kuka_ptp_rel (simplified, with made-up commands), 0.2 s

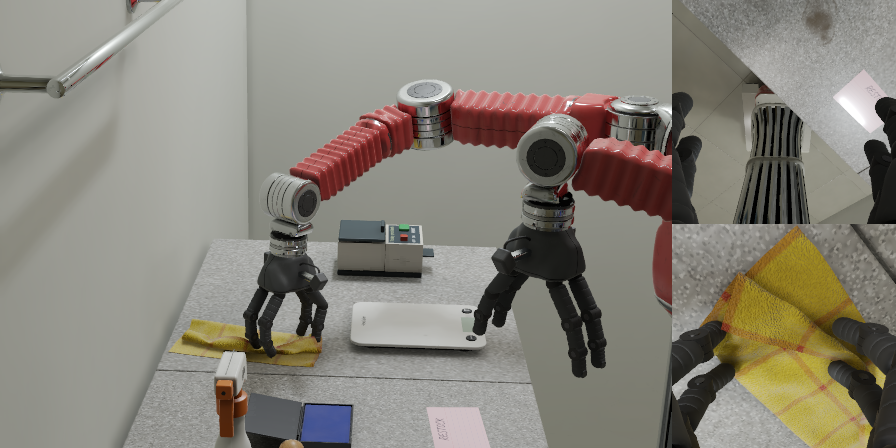R joints 91 72 -103 80 92 -73 9, 496 -557 887, 4 1 -100, 100 -1 4, 76, tips 18 -49 146, 18 43 147, -18 43 146, -18 -48 146. L joints 99 6 -80 70 -88 102 -25, 549 -26 1089, 0 0 -100, 0 -100 0, 126, tips 18 74 147, 18 -74 147, -18 -74 147, -18 74 147. Torso joints 450. Camera 1556 706 1656, -64 -69 -33, -74 67 2

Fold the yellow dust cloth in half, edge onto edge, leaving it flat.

R: PTP_REL {A1 -0.06, A2 -0.20, A3 0.02, A4 -0.26, A5 0.06, A6 0.02, A7 -0.07}
R: GRIP(53.3)
R: SET_thumb({thumb_x 0.0, thumb_y 13.4, thumb_z 0.6})
R: SET_index({index_x 0.0, index_y -15.4, index_z -1.0})
R: SET_middle({middle_x 0.0, middle_y -15.4, middle_z -0.6})
R: SET_ring({ring_x 0.0, ring_y 21.1, ring_z -0.3})
L: PTP_REL {A1 0.00, A2 -0.05, A3 -0.01, A4 -0.09, A5 -0.01, A6 0.00, A7 -0.04}
